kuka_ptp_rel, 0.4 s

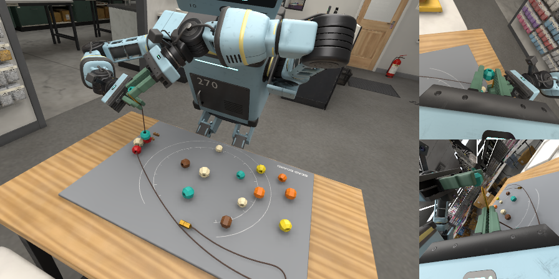R joints 86 65 -65 124 -18 18 -49, 476 -108 160, 29 96 1, 74 -22 -64, 4. L joints 150 18 -100 111 70 -48 78, 515 -91 224, 54 -55 -64, -58 -79 19, 23. Torso joints 327. Base. Camera 961 307 475, -78 -29 -56, -42 90 11

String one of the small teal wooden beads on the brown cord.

R: PTP_REL {A1 0.01, A2 0.05, A3 -0.05, A4 0.20, A5 -0.05, A6 -0.17, A7 0.02}
R: GRIP(0.0)
L: PTP_REL {A1 -1.50, A2 -3.43, A3 0.22, A4 -2.35, A5 -3.69, A6 0.23, A7 4.97}
L: GRIP(0.5)
